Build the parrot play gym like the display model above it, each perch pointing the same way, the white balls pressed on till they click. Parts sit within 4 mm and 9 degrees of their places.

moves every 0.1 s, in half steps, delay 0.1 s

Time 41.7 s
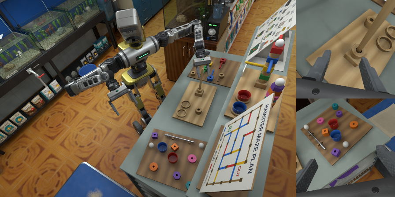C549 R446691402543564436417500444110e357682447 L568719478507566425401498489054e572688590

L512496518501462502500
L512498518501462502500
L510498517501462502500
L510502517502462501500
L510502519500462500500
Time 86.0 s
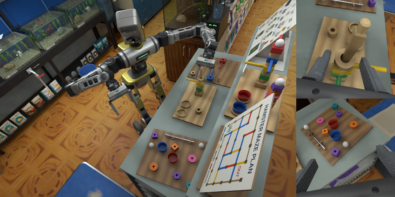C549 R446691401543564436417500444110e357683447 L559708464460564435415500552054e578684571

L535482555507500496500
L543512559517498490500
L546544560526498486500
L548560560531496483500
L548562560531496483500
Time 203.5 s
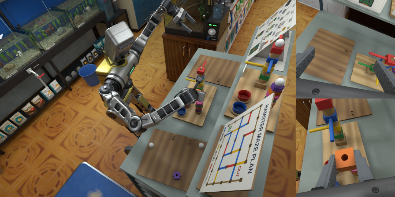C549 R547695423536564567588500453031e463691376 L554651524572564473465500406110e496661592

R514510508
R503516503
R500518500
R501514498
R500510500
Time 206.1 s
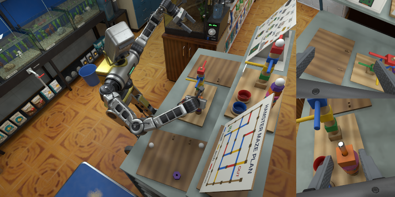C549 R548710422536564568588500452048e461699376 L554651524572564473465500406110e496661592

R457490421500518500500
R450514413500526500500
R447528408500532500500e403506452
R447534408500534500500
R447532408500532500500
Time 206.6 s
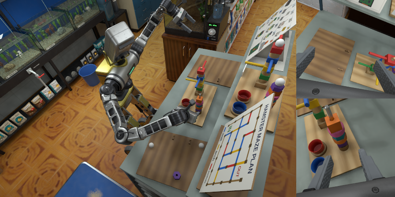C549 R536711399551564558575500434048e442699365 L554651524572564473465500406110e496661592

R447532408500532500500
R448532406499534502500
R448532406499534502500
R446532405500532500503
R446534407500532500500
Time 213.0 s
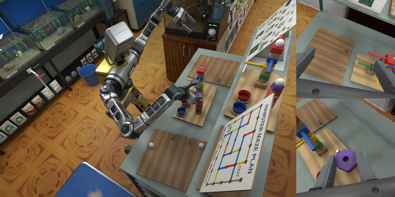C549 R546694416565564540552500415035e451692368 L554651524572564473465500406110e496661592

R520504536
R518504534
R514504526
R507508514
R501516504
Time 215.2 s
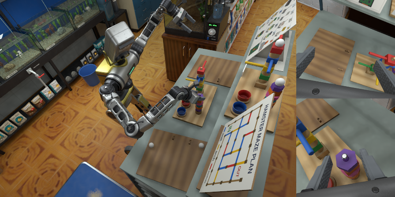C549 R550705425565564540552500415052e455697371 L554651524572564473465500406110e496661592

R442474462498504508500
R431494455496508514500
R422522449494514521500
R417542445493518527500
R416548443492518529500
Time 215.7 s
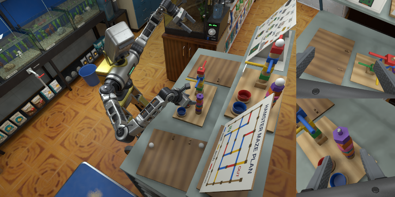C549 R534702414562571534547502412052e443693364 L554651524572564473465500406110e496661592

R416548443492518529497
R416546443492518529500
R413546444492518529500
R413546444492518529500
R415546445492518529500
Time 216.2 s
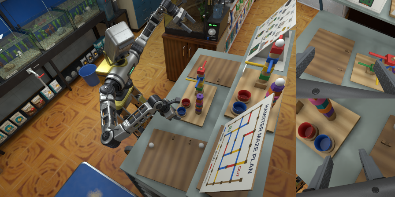C549 R511714399545587519529506405049e425692359 L554651524572564473465500406110e496661592

R415544445492520529500
R413544444492520529500
R413544444492518529500
R413544444492518529497
R415542445492518529500
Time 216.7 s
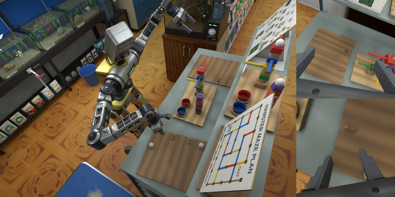C549 R488726384523597507511504401049e409690358 L554651524572564473465500406110e496661592

R425534454493516525500
R445526465495512519500
R466516479497506512500
hold
hold
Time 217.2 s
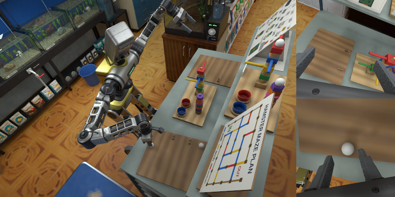C549 R471735373504600500498500400046e398688360 L554651524572564473465500406110e496661592

R502500501
hold
R500510500
R500526500
R502540499
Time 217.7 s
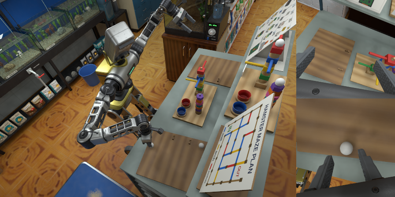C549 R471736372504600500498500400046e398688360 L554651524572564473465500406110e496661592

R502548499
R502546499500502500500
R501540498
R501526498
R500512500
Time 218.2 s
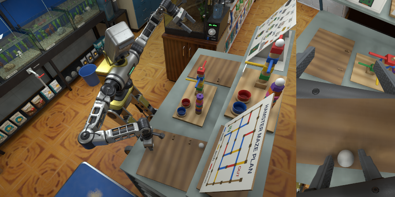C549 R471748372504600500497500400046e398690360 L554651524572564473465500406110e496661592

hold
hold
R500500500500500500497
hold
R500500500500500500497
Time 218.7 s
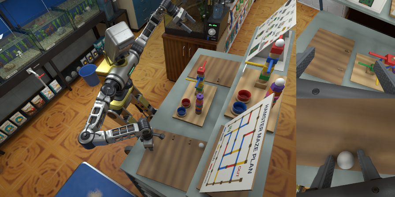C549 R471749372504600500497500400043e398690360 L554651524572564473465500406110e496661592

hold
R500498500500500500497
hold
R500500500500500500497
hold
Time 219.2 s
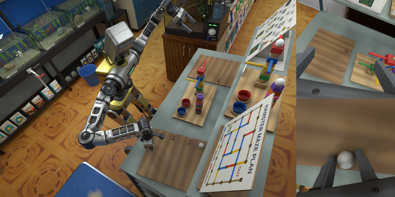C549 R471748372504600500497500400034e398690360 L554651524572564473465500406110e496661592

R500500500500500500497
hold
R500500500500500500497
hold
R500500500500500500497
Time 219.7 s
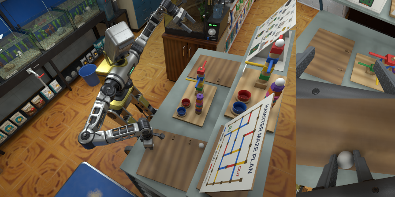C549 R471748372504600500497500400029e398690360 L554651524572564473465500406110e496661592

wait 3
R504476501
R511450507500498500500
R533440523500496500500e541504492
R558444540500494500500e579506490
R576450551499492502500e601512493
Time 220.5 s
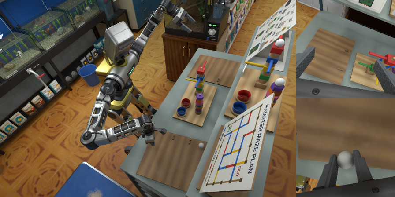C549 R476738375504600500499500400029e402690359 L554651524572564473465500406110e496661592

R581450554499492502500e614512501
R582454557500492500500e613502509
R582454557498492499500
R582452557501492498500e602478522
R582452557501492498500e596458527
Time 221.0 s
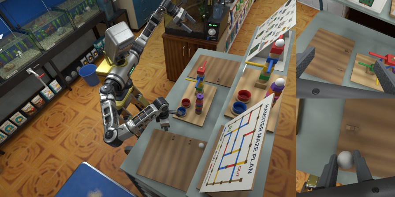C549 R498725390503600500506500400029e431691360 L554651524572564473465500406110e496661592

R583452555500492500500e590446536 Le500500500
R583452555500492500500e582442542
R583452555501490498500e578450549
R582452557501490498500e576446559
R582454557500492500500e575450569
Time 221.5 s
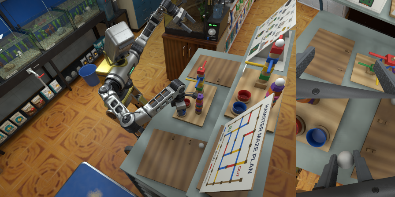C549 R520712405503600500515500401029e455678371 L554651524572564473465500406110e496661592

R583452555500492500500
R581454554501492498500
R577456553501492498500
R561464543
R544474528499496498500
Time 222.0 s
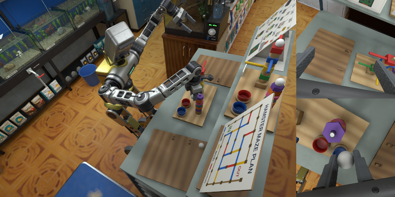C549 R541700420503600501522500402029e474667393 L554651524572564473465500406110e496661592

R524488512
R507496504500498500500
hold
hold
R510504503501500498500
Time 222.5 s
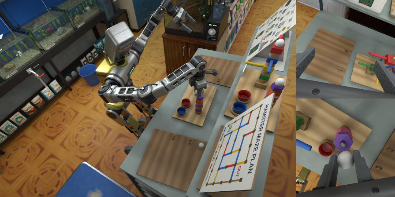C549 R546697423503600501523500403029e478665402 L554651524572564473465500406110e496661592

R519508505
R521510507
R517508506
R510510503
R504512499
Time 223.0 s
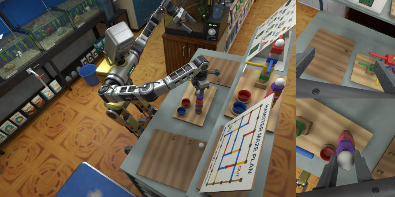C549 R550699424504600501524500403029e480666406 L554651524572564473465500406110e496661592

R502514501
R500516500
R500516500
R500514500
R499508502
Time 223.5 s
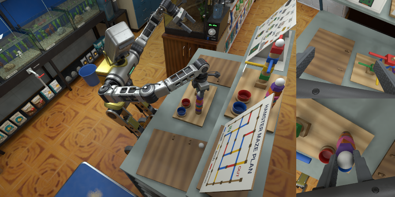C549 R550703424504600501523500403029e481668406 L554651524572564473465500406110e496661592

hold
hold
R500506500500500500490
R500508500500500500490
R500510500500500500490
R500512500
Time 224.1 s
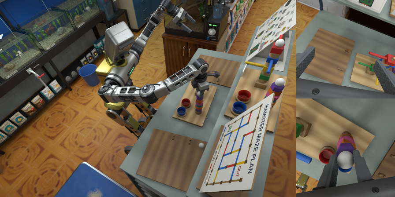C549 R550703424505600501523499403028e480668405 L554651524572564473465500406110e496661592

R502514501
R502516499
hold
R500516500
hold
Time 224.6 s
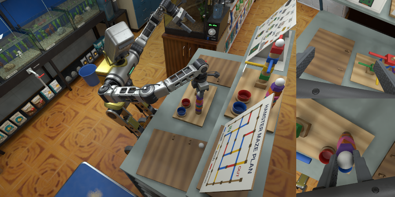C549 R550703424505600501523499403028e480668405 L554651524572564473465500406110e496661592

hold
R502520499
R502524499
R502528499
R502530499
R502532499
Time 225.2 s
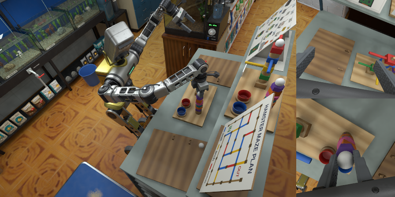C549 R550703425506600501523499403028e480668404 L554651524572564473465500406110e496661592

R501530498501500504500
hold
hold
R502520499
R502514499
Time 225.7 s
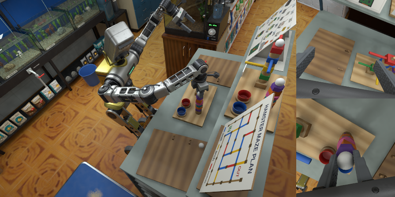C549 R550704425506600501523500403028e480668404 L554651524572564473465500406110e496661592

R502508499
R500502500499500502518
hold
hold
hold
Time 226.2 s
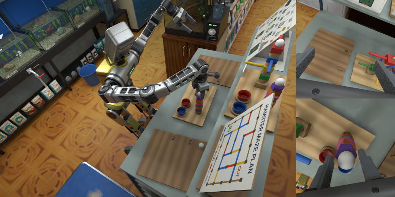C549 R550704425504600501523500403046e481668405 L554651524572564473465500406110e496661592

R500494500
R500474500
R497452497
R490448489501502498500
R485462478499506496500
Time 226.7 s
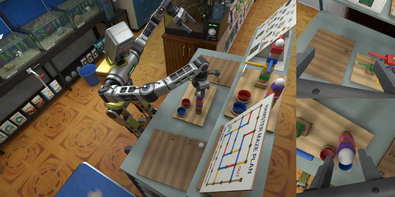C549 R550699424504600501523500403046e481665407 L554651524572564473465500406110e496661592

R472496456500512492500
R461526436500516485500
R452544421500518484500
R451550419500520484500
R455552420500520484500
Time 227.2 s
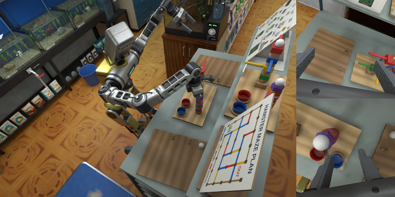C549 R541699411514599499512498401046e470667387 L554651523572564473465500406110e496661592

R461556418500520484500
R472560416500520484500
R484564417501522482500
R496568418499522481500
R509572420498520483500
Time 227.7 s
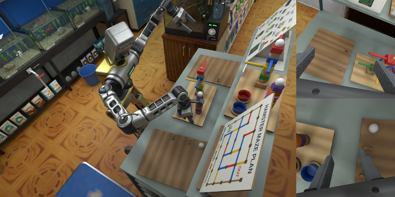C549 R533715389530595495492498400046e450678368 L554651524572564473465500406110e496661592

R520572423500520484500
R525570428500520484500
R523556444500516485500
R516538461499510489500
R509518480
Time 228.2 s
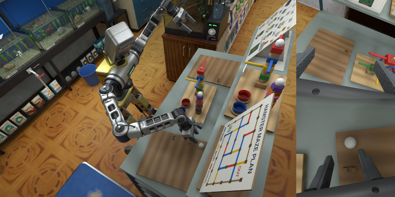C549 R537733369542590488474500403046e443688364 L554651524572564473465500406110e496661592

R504506493
hold
R499500502500502500500
hold
hold
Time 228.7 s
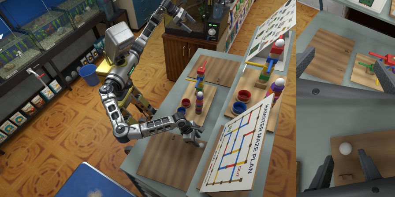C549 R539735367544589487472500404046e443689364 L554651524572564473465500406110e496661592

R507514498
R516530496
R520542495499498502500
R522542495
R517538496
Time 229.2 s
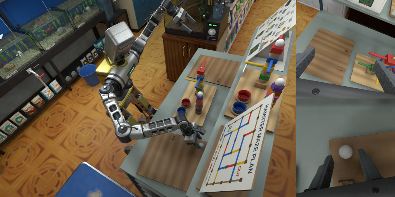C549 R541740366544589487472500404046e445691365 L554651524572564473465500406110e496661592

R514530495
R507516496e505500503
hold
hold
R499502502500500500497
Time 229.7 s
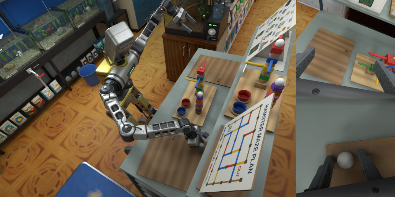C549 R544747365544589487472500404046e448693367 L554651524572564473465500406110e496661592

hold
R500500500500500500497
hold
R500500500500500500497
R500500500
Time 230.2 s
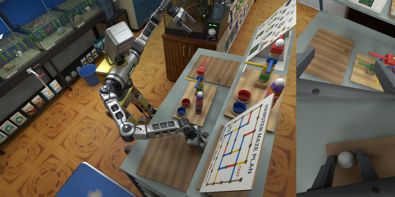C549 R544747365544589487472500404040e448693367 L554651524572564473465500406110e496661592

R500500500500500500497
hold
R500500500500500500497
hold
R500500500500500500497
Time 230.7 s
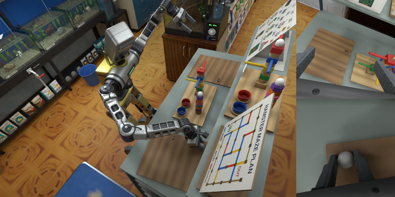C549 R544747365544589487472500404031e448693367 L554651524572564473465500406110e496661592

hold
R500500500500500500497
hold
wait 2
R499476504
R496452509500498500500
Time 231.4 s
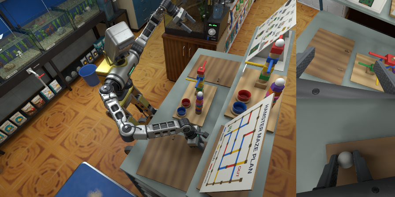C549 R544747365543589487472500404028e448693367 L554651524572564473465500406110e496661592

R481438532500492500500
R465440555502486501500
R457442569500482500500
R453444577500480500500
R452446583500480500500
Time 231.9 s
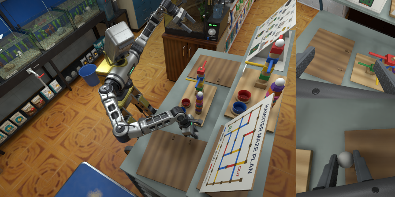C549 R537731378545589492483500401028e443688364 L554651524572564473465500406110e496661592

R454446583501480502500
R463444586501480502500
R473444588500478500500e513470507
R485442591500478500500
R497442592501478502500
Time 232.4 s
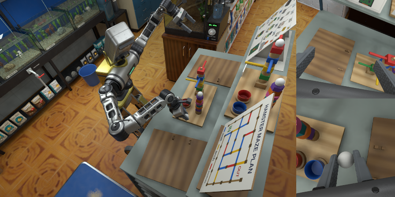C549 R527716400546589500502499400028e440682363 L554651524572564473465500406110e496661592

R511442592502478501500
R524446589500478500500
R538448586500478500500
R549448583500480500500
R552450580500480500500
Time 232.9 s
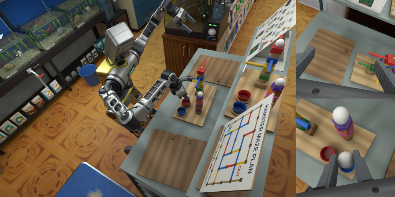C549 R532701424544589510522500402028e455674372 L554651524572564473465500406110e497661591

R554452580500480500500
R554452580500480500500
R556452581501480498500
R554452578501482498500
R551454573501482498500
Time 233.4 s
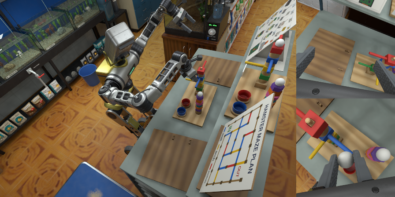C549 R547688446541589518540500408028e472666391 L554651524572564473465500406110e497661591

R541464558501486498500
R527476540501490498500
R513488520
R505494505
hold
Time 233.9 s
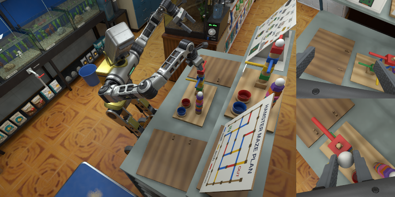C549 R554681458540589522548500412028e479661407 L554651524572564473465500406110e497661591

hold
hold
hold
R511502513
R522502526
R526502534
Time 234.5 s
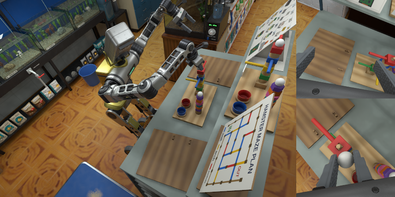C549 R555681459540589522548500412028e479661409 L554651523572564473465500406110e496661591

R522504526
R512508516
R503512505502500501500
R500516500
R500516500
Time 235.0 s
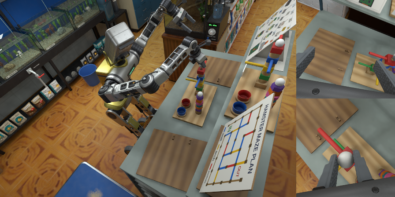C549 R560683464540589522548500412028e482661416 L554651524572564473465500406110e496661591

R500514500
R499514502
hold
R500504500
hold
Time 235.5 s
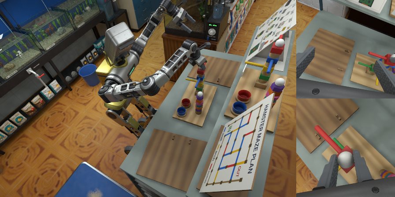C549 R560686465540589522548501412028e482663415 L554651524572564473465500406110e496661591

hold
hold
R500502500
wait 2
R500502500500500500490
R500502500500500500490
R500506500499500502490
R501510502
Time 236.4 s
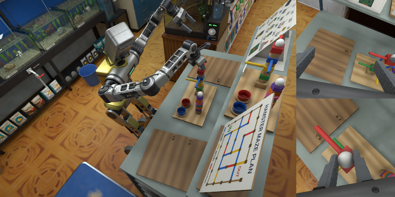C549 R560686464540589522548500412028e482663414 L554651524572564473465500406110e496661591

R501512502
R502514501
hold
R502514501
hold
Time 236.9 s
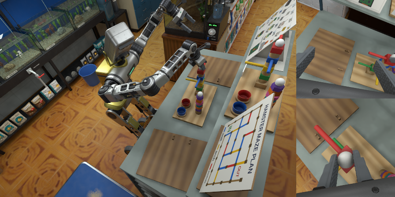C549 R560687465540589522548500412028e482664414 L554651524572564473465500406110e496661592

R502514501499500502500
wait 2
R502518501
R502520501
hold
R504520501
hold
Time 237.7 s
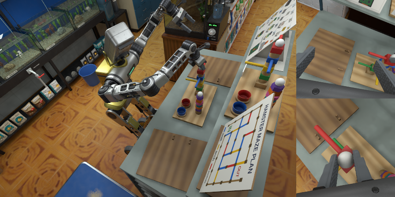C549 R560687465541589522548500412028e482664414 L554651524572564473465500406110e496661592

hold
R502512501
R500504500499500504519
R500502500
hold
hold
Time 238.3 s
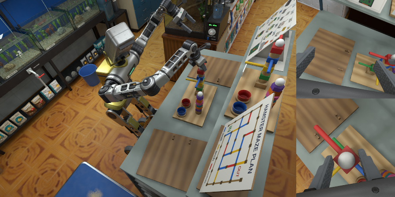C549 R560687464539589522548500412047e482664414 L554651524572564473465500406110e497661591

R498494499
R493482496
R487470493
R489468493
R498472499
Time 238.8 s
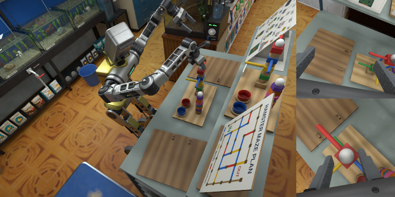C549 R558682463539589522548500412047e481662414 L554651524572564473465500406110e497661591

R511484507
R518496511
R515500506
R508500502
R502500501501500498500
